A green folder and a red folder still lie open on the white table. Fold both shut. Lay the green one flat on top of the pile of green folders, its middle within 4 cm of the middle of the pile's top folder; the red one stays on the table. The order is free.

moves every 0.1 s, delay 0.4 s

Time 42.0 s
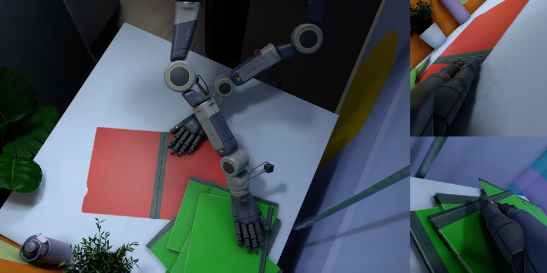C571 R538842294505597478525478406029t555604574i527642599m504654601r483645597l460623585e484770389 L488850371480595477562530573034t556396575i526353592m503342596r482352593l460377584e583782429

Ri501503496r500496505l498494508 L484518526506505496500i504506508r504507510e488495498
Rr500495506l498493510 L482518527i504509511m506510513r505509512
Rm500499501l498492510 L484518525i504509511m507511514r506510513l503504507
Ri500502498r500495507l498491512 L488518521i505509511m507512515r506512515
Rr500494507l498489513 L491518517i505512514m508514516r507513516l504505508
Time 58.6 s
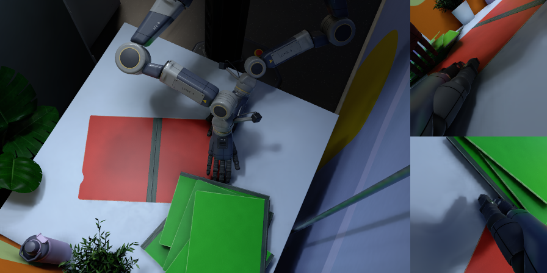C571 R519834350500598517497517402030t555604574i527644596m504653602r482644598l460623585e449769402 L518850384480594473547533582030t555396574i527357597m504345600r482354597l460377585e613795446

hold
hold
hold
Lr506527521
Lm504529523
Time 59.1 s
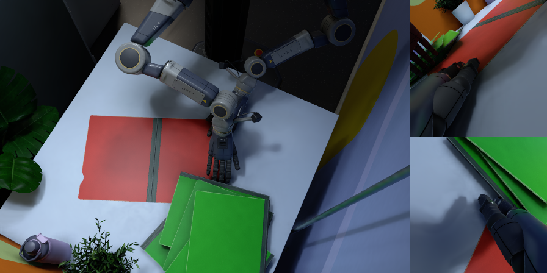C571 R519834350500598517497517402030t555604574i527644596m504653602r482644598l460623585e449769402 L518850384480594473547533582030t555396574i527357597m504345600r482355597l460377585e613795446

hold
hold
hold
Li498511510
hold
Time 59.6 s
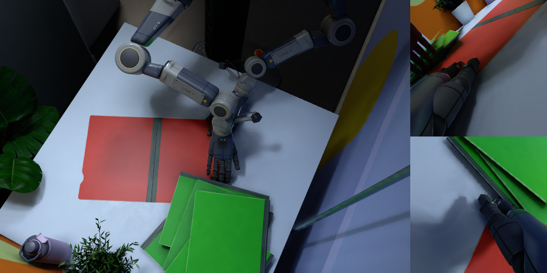C571 R519834350500598517497517402030t555604574i527644596m504653602r482644598l460623585e449769402 L518850384480594473547533582030t555396574i527357597m504345600r482355597l460377585e613795446

hold
hold
hold
hold
hold
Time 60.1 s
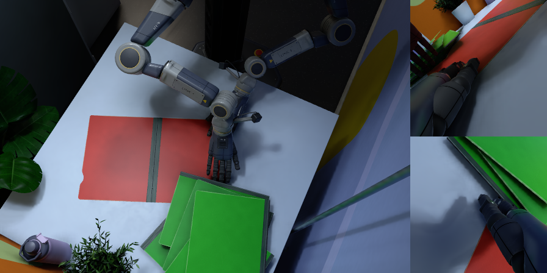C571 R519834350500598517497517402030t555604574i527644596m504653602r482644598l460623585e449769402 L518850384480594473547533582030t555396574i527357597m504345600r482355597l460377585e613795446

Li497511511
hold
hold
hold
hold
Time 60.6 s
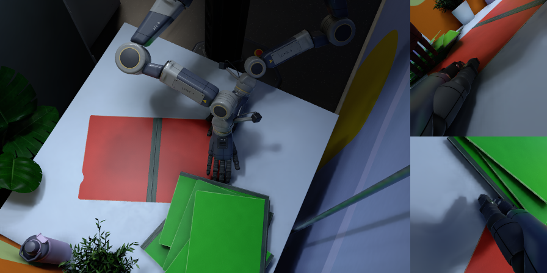C571 R519834350500598517497517402030t555604574i527644596m504653602r482644598l460623585e449769402 L518850384480594473547533582030t555396574i527357597m504345600r482355597l460377585e613795446

hold
hold
Rr500501499
hold
hold
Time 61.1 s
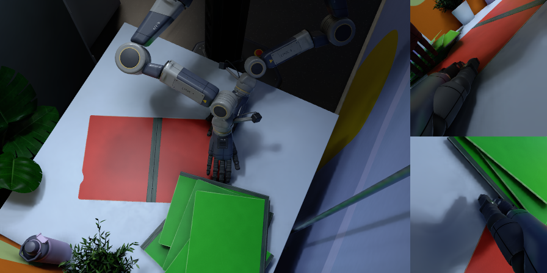C571 R519834350500598517497517402030t555604574i527644596m504653602r482644598l460623585e449769402 L518850384480594474547533582030t555396574i527357597m504345600r482355597l460377585e613795446

hold
hold
Li498511510
Lr506526521
hold
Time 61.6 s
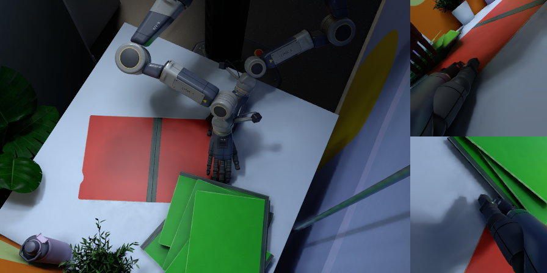C571 R519834350500598517497517402030t555604574i527644596m504653602r482645598l460623585e449769402 L518850384480594474547533582030t555396574i527357597m504345600r482355597l460377585e613795446

hold
hold
Li497511511
hold
hold
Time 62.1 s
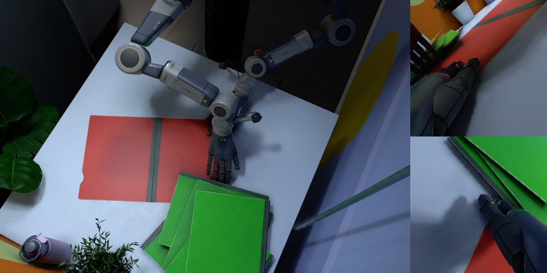C571 R519834350500598517497517402030t555604574i527644596m504654602r482645598l460623585e449769402 L518850384480594474546533582030t555396574i527357597m504345600r482354596l460377585e613795446

Lr506527521
hold
hold
Lm505530524
hold
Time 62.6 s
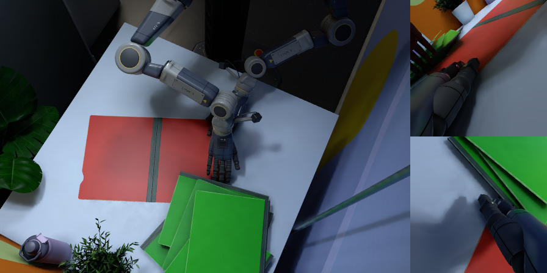C571 R519834350500598517497517402030t555604574i527644596m504654602r482645598l460623585e449769402 L518850384480594474546533582030t555396574i527357597m504345600r482354596l460377585e613795446

hold
hold
hold
hold
hold
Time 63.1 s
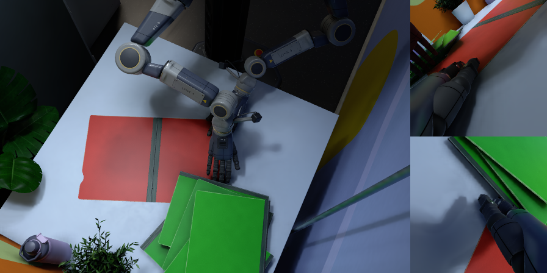C571 R519834350500598517497517402030t555604574i527644596m504654602r482645598l460623585e449769402 L518850384480594474546533582030t555396574i527357597m504345600r482354596l460377585e613795446

Lr506527522
hold
hold
Lm504531524
R500500499 L500527510
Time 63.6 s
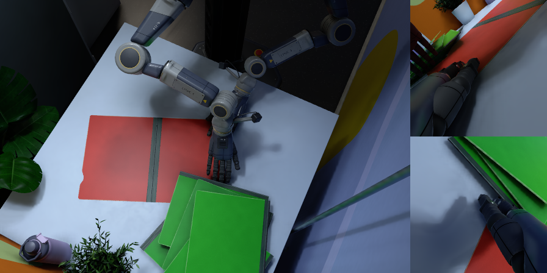C571 R519834350500598517497517402030t555604574i527644596m504654602r482645598l460623585e449769402 L518850384480594474546533582030t555396574i527357597m504345600r482354596l460377585e613795446

R499501497 L500527513
R499501496 L499527519
R499501495 L498527527
R499501496 L498526533r507527521e497496493
L497526535e497496494
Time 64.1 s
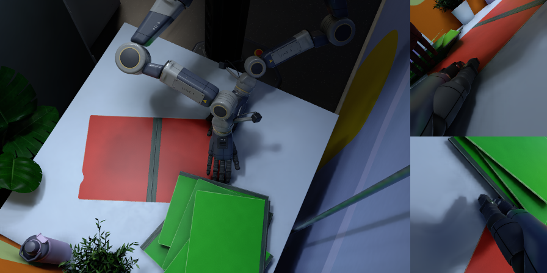C571 R519834350500598517497517402030t555604574i527644596m504654602r482645598l460623585e449769402 L518850384480594474546533582030t555396574i527356597m504345600r482354596l460377585e613795446

L497526535i498511511e496498496
L497527536m505530523e496500497
L499527537i499511511e498500498
L504526537510503493500e502499500
L510525535510502493500m506530523
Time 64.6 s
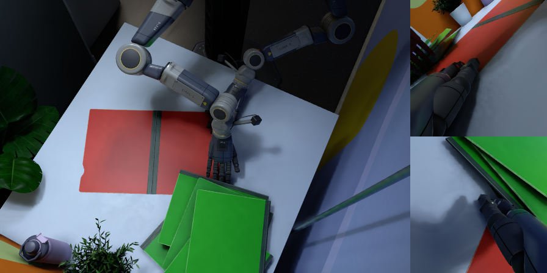C571 R519835348500598517497517402029t555604574i527644596m504653602r482645598l460623585e450769402 L517850393481594473547533582030t555396574i526357597m504346601r482355597l460377585e614798451

L518523533510501493500m505530523
L525522531509500493500
R500499502 L528521528509499493500i495511510m502529522
R500499505 L528520525509498494500i494510509
R500500508 L523520519m500527520r502523517
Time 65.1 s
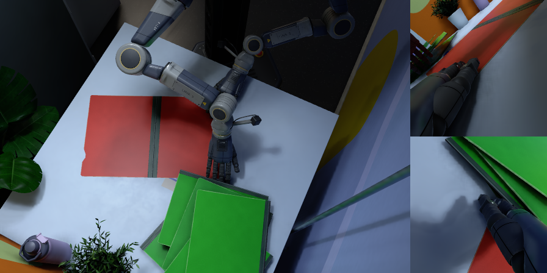C571 R518835348500598517497517402029t555604574i527644596m505653602r482645598l460623585e450769402 L518850407481594472547534581030t555396574i528357597m506346601r484355597l460377585e617801459

R501500510 L516518511509498495500i494507507
R501500512 L508511502506498497500i493507507m499525519r501521516
R501499513 L502504496503498499500i493506506r500520515e498499494
R501496514 L501495495504498499500i496503503m498523516r500520514
R500489515e494495502 L499490496505498498500i499499499m497520514r499515510
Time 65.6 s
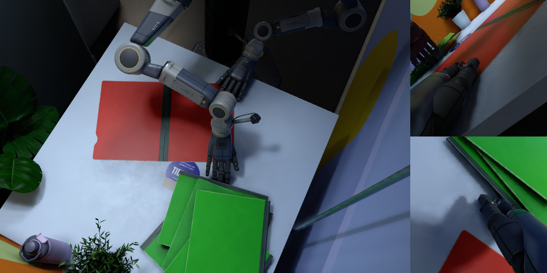C571 R518835350500598517497517402030t555604574i527644596m504653602r482645598l460623585e449769403 L528849419482593469547536580027t555396574i529359600m509349604r487358601l460377585e628798464

R501479517e493490500 L493491495i502494494m497514509r498509505
R503471517499499500500e494488499 L484492493506499498500i503493493m497506504r497501501
R506464514498498500500e497487496 L471488487507499497500i504494493m496501501r496494496
R508461510497497500500e500485492 L460486481507501496500m497496498r497484489e456512484
R510463506496495500500e503485490 L457488478506505496500i501498498m498486490r498484488e457501469
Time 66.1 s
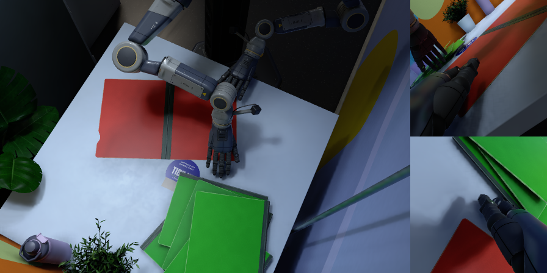C571 R519832357500599517497517402030t555604574i527644596m504654602r482645597l460623585e446769405 L528845417481592466546538580016t555396574i523365606m509366618r487375614l460377585e628797463

R512467504496495500500e505486490 L457491475506509496500m500483487r499488490e462487457
R510476502497496500500 L459495472505513497500m501485488r500492492e468475452
R507485501 L462499471504516498500m501490491r500494494
R503493502499499500500 L472501476503513499500m500493492
R501498502 L483500484502509500500
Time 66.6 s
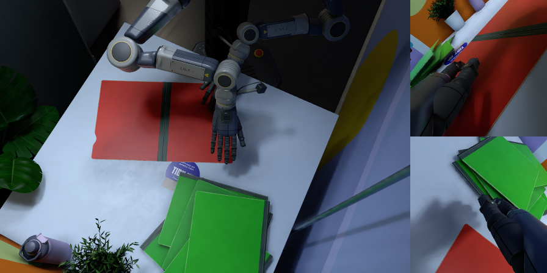C571 R522815363500599513501513401030t555604574i527644596m504654602r482645597l460623585e445761402 L514839410486596476549528583018t556396574i527357597m504368621r483367609l460377585e610801454

L492499493r500499498
Lm500499499
L501500500499500500500
Lr500499498
hold
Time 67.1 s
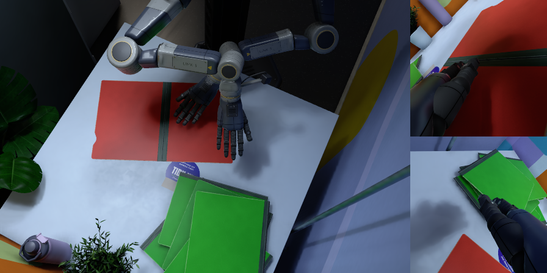C571 R525806363499600508506508401030t555604574i527644596m504654602r482645597l460623585e446758399 L494839396488599488569517570029t555396574i527356597m504348603r482355597l460377585e596789434

hold
L501499501
R501500500
Lr500497497
hold
Lr500497496
Lr499498497
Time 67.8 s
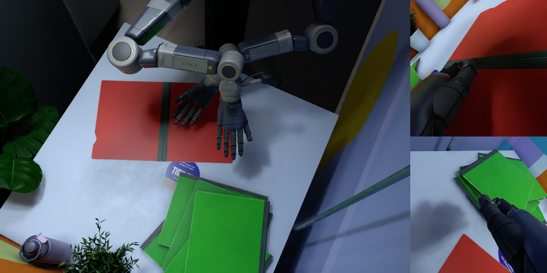C571 R525806363499600508506508401030t555604574i527644596m504654602r482645597l460623585e446758400 L493839395488598488570517570029t555396574i527356597m504347602r483358601l460377585e596788434

Rt505497502i500498503m500499501 Lr500500499
Rt520478513i498490511m500492507r500497503l500499501
Rt521449532i496480518m500477517r502488511l502496505 Lr500501501
Rt497422544i495472521m500466520r503480516l506491510
Rt453409539i496473517m500468514r504475517l510485515
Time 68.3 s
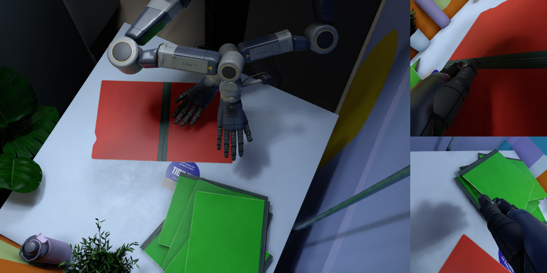C571 R525806363499600508506508401030t555604574i527644596m504654602r482645597l460623585e446758399 L493839395488598488570517570029t555396574i527356597m504347602r483354597l460377585e596788434

Rt441429520m500475507r503474514l509489510
Rt455461504i499490505r502482508
Rt480483497r501490504l502498502
Rt493498499i500497501m499497501r501495501l501495503
R500499500t497510500i500492501m499490500r500489501l502490506 L500502502
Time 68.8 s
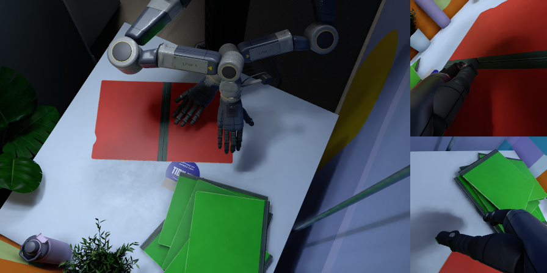C571 R525806363499600508506508401074t561529620i522616620m504620622r485626613l466614595e446758399 L493839395488598488570517570029t555396574i527356597m504347602r482355597l460377585e596788434

R499500499t499513501i500488501m500487501r500487500l501489506 L499505503501499500500
R497501498499500501500t499512501m500488500r500488500 L498510504501499499500
R495501496498499501500t500506500m500488500r500488500l500493503 L497515505501498498500
R494501494497499501500i500494499m500488500r500488500l501493503 L501517508502498497500
R492502492496499502500t500501498i500491499m500488500r500488500l501490502 L510515511503498497500e503503503
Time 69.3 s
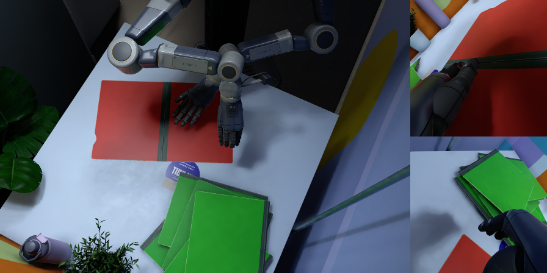C571 R525806363499600508506508401096t516492624i521601626m504604625r488604622l472604603e446758399 L493839396488598488570517570029t555396574i527356597m504347602r482355597l460377585e596788434

R491503491496499502500t500509499i500490499m500488500r500488500l500484501 L519512514503499497500
R490504489495499503500t500511500i500489500m500495500r500495500 L528511517503499496500i500501501m500504505
R488504487495498503500t500511500i500495500m500495500r500495500l500496500 L533510518m500506508
R486505486495497503500t500504500i500495500m500497500r500497500l500498500e490497508 L535509519504499497500i500504505m499508510e528507515
R484506486495497503500t500503500i500497500e489496509 L535508519m499509511e528504514
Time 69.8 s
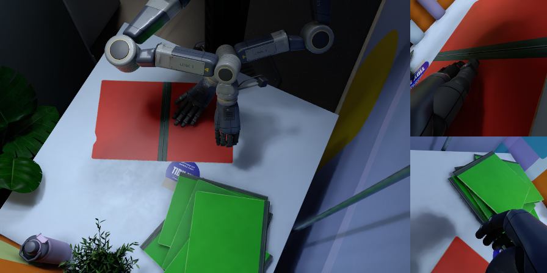C571 R522807359497600504507504400066t515504624i521587626m504584625r487584622l473590609e444758401 L494846399491599490568513572032t555396574i527355595m504342597r482353595l460377585e594790436

R484506487495496503500t500504500m500498500e489499510 L535508519i500505506m499510512r499505506
R484506487495496503500e488500511 L534508519i499506507m499511514r499505507
R483507488495496502500t501512498i500494499m500496499e490499511 L534508520i499506507m499512515r499506507
R483509489496495502500t500503500i500498500m500499500 L534508519i499506507m499513515r499507508
R483509489496494502500t500499500i500501500m500501500 L533509518i500506507m499511513r499506507
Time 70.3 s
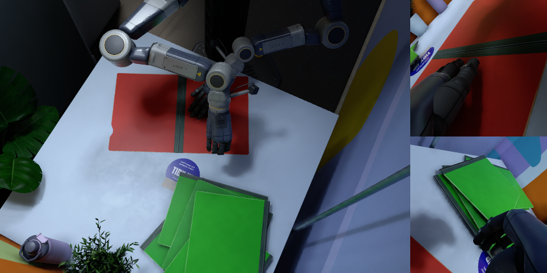C571 R514810351492600495511496401045t515516624i521576625m504575625r487575622l472577609e440757405 L509846407491599490568514572034t555396574i527352592m505341594r483351592l460377585e610795445

R483510490497493501500 L528509515i500506507m499512514r499508509
R482511492497493500500 L521510511i500507508m499513514
R484510494498493498500 L514505507i499507508m498514515
R485510495499492497500e489494514 L509498504i499507508r499508509
R487510496499492496500e490492512 L506489502i499507507m498515515r500507507
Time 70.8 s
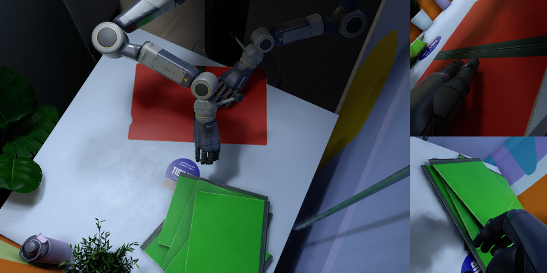C571 R504815344488598486521488403035t515522624i521573625m504573625r487575622l472577609e434757412 L525846416490599489568515572033t555396574i527355594m505342597r482353595l460377585e626796457

R489508497499493495500e492493511 L504478502i500504505m499514513r500505505
R491507498500493495500e494493508 L505476500i500499499r500499499
R493507499500494495500e496492504 L508482498501498499500i501495495m500498498r500495495
R495507499500496495500 L515484494499495500500i500495494m501492493r500495494
R497507500500496495500 L522479490498492501500m501490491r501496496
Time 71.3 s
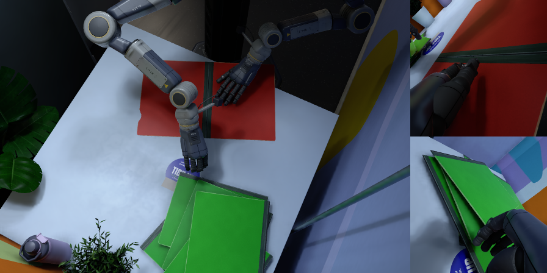C571 R495821340494598481535484408040t515520624i521575625m504575625r487575622l472577609e428755420 L531843418492599491568512572026t555396574i526361601m504350605r482360602l460377585e630793457

R499506499500497496500 L530474486497490501500m501492492e518489508
R499505499500498497500 L535470484496488501500r500499499e520487510
R500506499 L537469483496487501500
R501506499 L538469482496487501500
R502507499 L538470482495487501500
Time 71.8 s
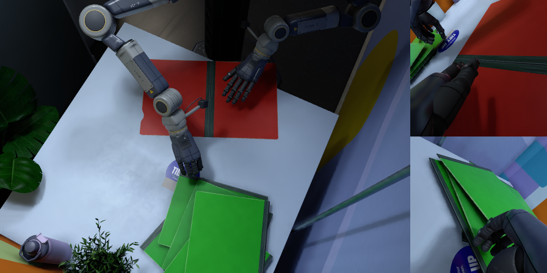C571 R492825339506598481543480412040t515520624i521575625m504575625r487575622l472577609e426751422 L537831415494599490562511577027t556396574i527357597m504352607r482356598l460377585e634790457

R502505499 L538471482495487501500
R501504500 L539472481496487501500
R501503500 L540473481496487502500e513489512
R501502500 L541474480495486501500e513489511
R501501501 L541475480495486501500
